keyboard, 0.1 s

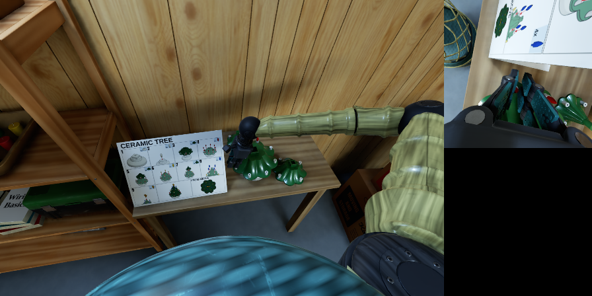R 51 738 544, -24 97 2, -12 -5 99, 11. Base. Head -19 49. Camera 847, 0 76 65, 100 0 0

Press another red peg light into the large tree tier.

> d1 r4 k1 j1 x11
